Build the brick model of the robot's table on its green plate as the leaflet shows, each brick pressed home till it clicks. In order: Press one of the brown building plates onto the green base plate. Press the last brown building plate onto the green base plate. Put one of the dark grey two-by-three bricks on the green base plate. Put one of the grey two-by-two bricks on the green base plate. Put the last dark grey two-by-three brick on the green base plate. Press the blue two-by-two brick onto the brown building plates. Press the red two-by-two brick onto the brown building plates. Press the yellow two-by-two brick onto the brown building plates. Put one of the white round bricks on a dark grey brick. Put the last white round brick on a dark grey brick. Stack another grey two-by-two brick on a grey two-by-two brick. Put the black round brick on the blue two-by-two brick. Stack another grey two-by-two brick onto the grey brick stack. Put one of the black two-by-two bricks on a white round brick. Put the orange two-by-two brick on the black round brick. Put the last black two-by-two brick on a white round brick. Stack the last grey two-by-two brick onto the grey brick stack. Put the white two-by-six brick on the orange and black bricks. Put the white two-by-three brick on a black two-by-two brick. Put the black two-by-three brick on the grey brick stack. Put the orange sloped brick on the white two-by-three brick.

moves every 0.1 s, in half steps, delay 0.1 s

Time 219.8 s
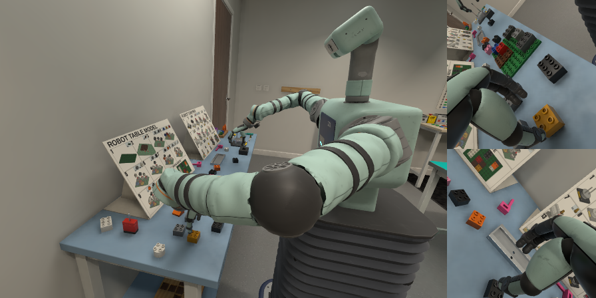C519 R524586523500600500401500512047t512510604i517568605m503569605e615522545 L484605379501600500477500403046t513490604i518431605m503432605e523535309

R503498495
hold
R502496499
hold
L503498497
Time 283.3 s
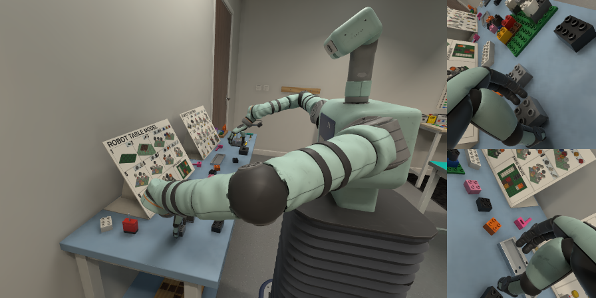C519 R524586523499600499402499478047t512510604i518569606m504569605e616523545 L472614385499600500485500401046t513490604i518432605m503431605e517540320

L502496499m500505500
Lt499495500i500505500m500505500
Lt499496500i500505500m500505500
Lt500496500i500505500m500505500
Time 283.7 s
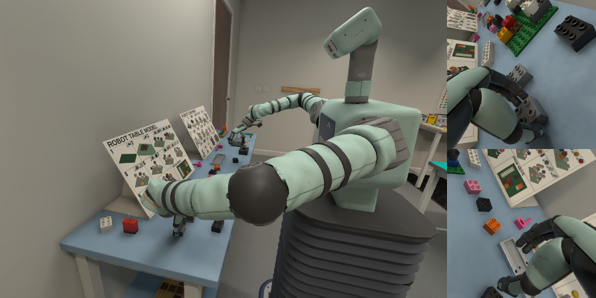C519 R524586523499600499402499478047t512510604i518569606m504569605e616523545 L472614385499600500485500401036t513485604i518437605m503437605e517540320

Lt500496500i500505500m500505500
Lt500501500i500506500m500505500
Lt500495499i499504499m500501499
Lt501483496i499510497m500504498
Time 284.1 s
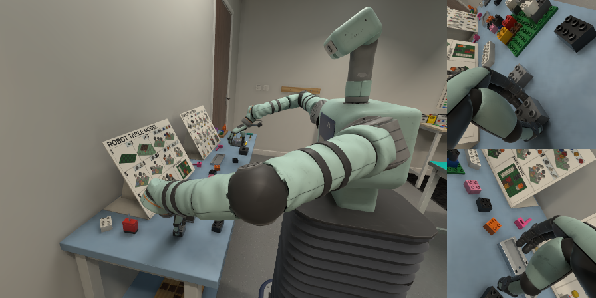C519 R524586523499600499402499478047t512510604i518569606m504569605e616523545 L472614385499600500485500401029t513483605i518442606m504442606e517540320

Lt503471491i499515495m500506497
Lt503470489i499517494m500508497
Lt503470489i499519493m500510497
hold
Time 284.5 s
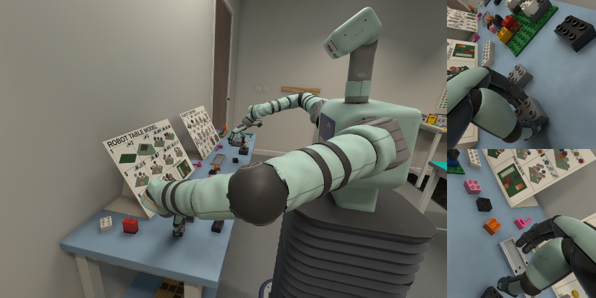C519 R524586523499600499402499478047t512510604i518569606m504569605e616523545 L472614385499600500485500401026t512481604i517443605m503442605e517540320

hold
hold
L502494499
L502480499
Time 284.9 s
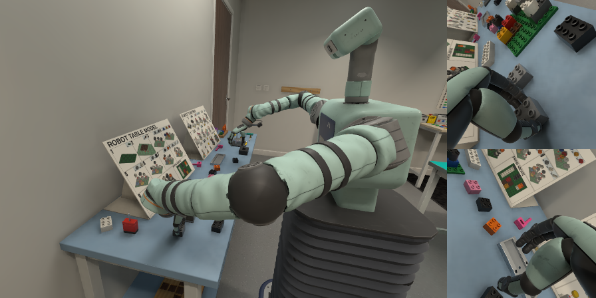C519 R524586523499600499402499478047t512510604i518569606m504569605e616523545 L472614385499600500485500401026t512480604i516442605m503442605e517540320

L504464502
L508446506e499464496
L514434514e499454496
L532434535
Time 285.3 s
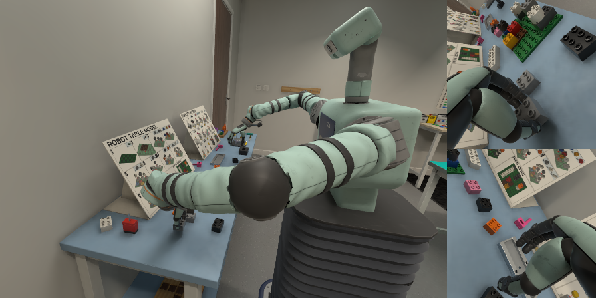C519 R524586523499600499402499478047t512510604i518569606m504569605e616523545 L473607386499600500485500401026t512480604i516442605m503442605e517535318

L548442557502498499500
L558462572
L564482579
L566494581e481478540
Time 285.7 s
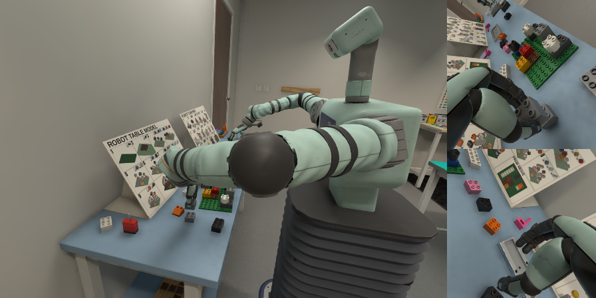C519 R524586523499600499402499478047t512510604i518569606m504569605e616524545 L482596397499600500486500401026t512480604i516442605m503442605e516526319

L567496579
L568496581500498500500
L568496581
L568496581502500499500t502471489
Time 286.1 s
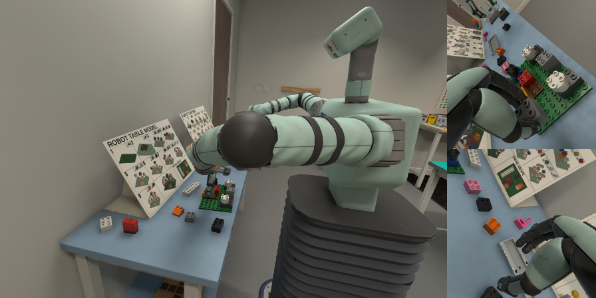C519 R524587523499600499402499478047t512510604i518569606m504569605e616524545 L496595415499600499487499401026t512480604i516442605m503442605e512521329

L566498578
L558502569e489474580
L546504555e494480570
L531512534
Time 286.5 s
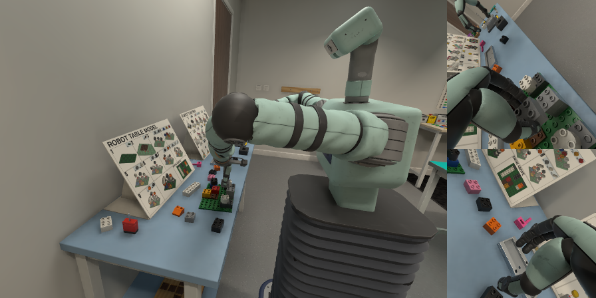C519 R524587523499600499402499478047t512510604i518569606m504569605e616524545 L510596433500600500487499401026t512480604i516442605m503442605e509515347

L517518514
L508512504
L502502499500498500500
hold
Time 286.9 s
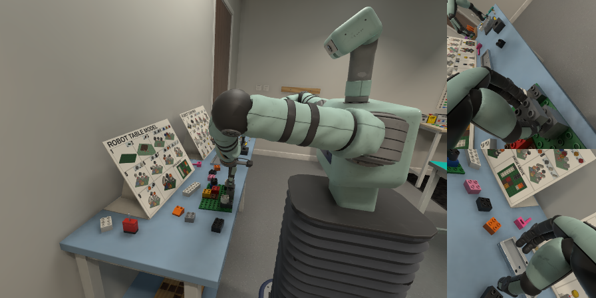C519 R524587523499600499402499478047t512510604i518569606m504569605e616524545 L515599438500600500487500401026t512480604i516442605m503442605e508515354

hold
L505502496501504502500
L508506494
L506508495500502500500
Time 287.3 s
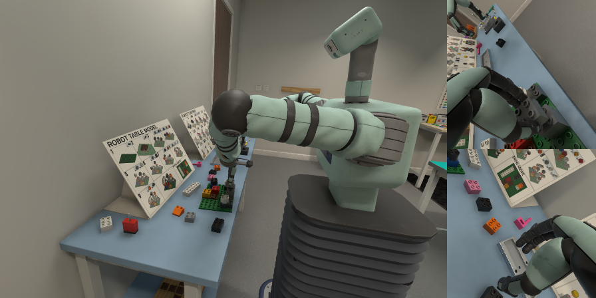C519 R524587523499600499402499478047t512510604i518569606m504569605e616523545 L514600438499600500486500401026t512480604i516442605m503442605e508516354

L505508496
L503506495
L503506495
L504502499
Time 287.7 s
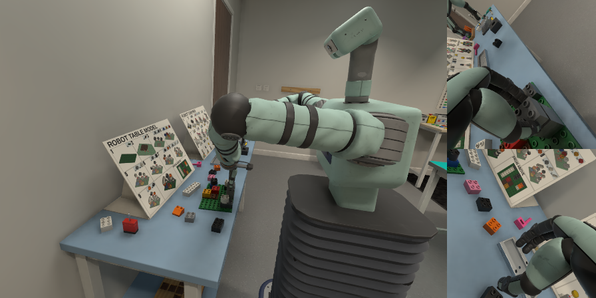C519 R524587523499600499402499478047t512510604i518569606m504569605e616524545 L515602437499600500486500401026t512480604i516442605m503442605e508517354

L504500502
L500500503
L497500500
L499500496
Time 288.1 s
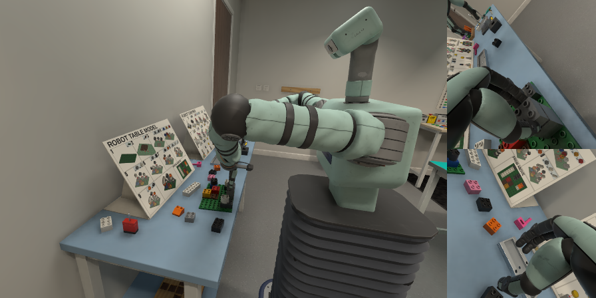C519 R524586523499600499402499478047t512510604i518569606m504569605e616524545 L515602438499600500486500401026t512481604i516443605m503442605e508518354

L500500494t501471489i501519493
L502504496
L503510497
L503514497
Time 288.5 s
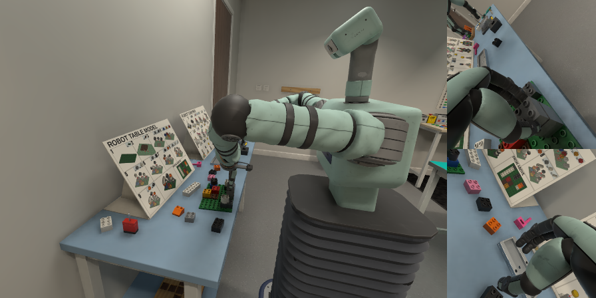C519 R524587523499600499402499478047t512510604i518569606m504569605e616524545 L515603438499600500486500401026t512480604i518443605m503442605e508518354

L503516497
L502512496
hold
L502504496
